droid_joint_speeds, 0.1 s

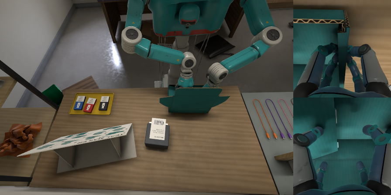R joints 76 26 -87 91 55 -72 46, 493 -47 90, 37 1 -93, 68 67 28, 96, tips 0 -52 124, 56 0 123, 0 57 123, -58 0 123. L joints 62 26 -73 81 62 -78 19, 485 94 38, 11 -1 -99, -67 74 -8, 10, tips 0 12 122, 11 0 122, 0 -12 123, -12 0 122. Torso joints 506. Base. Camera 935 -213 810, -52 -6 -85, 0 100 -7

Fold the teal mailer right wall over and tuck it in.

[-0.02, -0.29, -0.26, -0.20, -0.32, -0.31, 0.26, 0.22, 0.000, -0.014, -0.002, 0.000, 0.000, 0.000, 0.000, 0.000, 0.000, 0.000, 0.000, 0.000, 0.00, -0.01, 0.00, 0.00, 0.00, 0.00, 0.00, 1.00, 0.000, 0.000, 0.000, 0.000, 0.000, 0.000, 0.000, 0.000, 0.000, 0.000, 0.000, 0.000, 0.001, 0.000, 0.000, 0.00]
